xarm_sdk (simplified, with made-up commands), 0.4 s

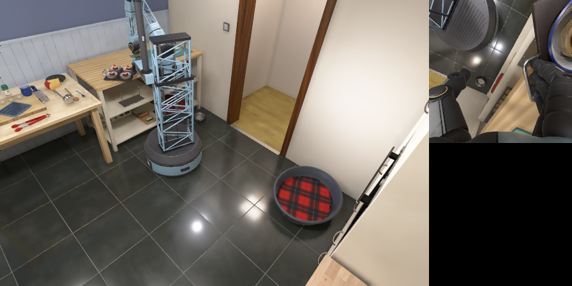R 447 126 857, -9 -6 -99, 77 63 -11, 124, tips 0 -74 176, 30 66 179, 0 73 178, -30 76 177. Base. Camera -1971 710 2085, 64 -40 -66, -49 -87 5
arm.set_servo_cartesian([447.3, 126.2, 856.5, -173.7, -0.6, 129.4])
arm.set_gripper_position(691)
arm.move_thumb(0.0, -74.5, 175.9)
arm.move_index(30.3, 66.3, 179.1)
arm.move_middle(0.0, 72.7, 178.2)
arm.move_ring(-30.3, 76.4, 177.1)
base.move(0.0, 0.0, 0.0)

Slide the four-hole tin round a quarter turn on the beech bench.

arm.set_servo_cartesian([394.3, 177.8, 857.2, -171.9, -0.5, 116.0])
arm.set_gripper_position(689)
arm.move_thumb(0.0, -74.8, 175.9)
arm.move_index(30.3, 91.5, 173.0)
arm.move_middle(0.0, 72.7, 178.3)
arm.move_ring(-30.3, 58.3, 179.7)
base.move(0.1, 0.0, 0.0)
